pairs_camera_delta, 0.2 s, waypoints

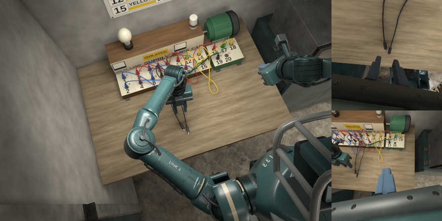R 317 -138 864, -17 -18 97, 83 -55 5, 0. L 63 -4 1127, 15 62 77, 98 -19 -4, 28. Base. Camera 2051, -8 -33 -94

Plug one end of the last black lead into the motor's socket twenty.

R: position x=+0 y=+0 z=+0 rotation rx=+0.0 ry=-0.1 rz=+0.0 | L: position x=+20 y=+33 z=+24 rotation rx=-18.0 ry=+2.4 rz=+0.1 | base forward=+0 left=+0 turn_left=+0.0
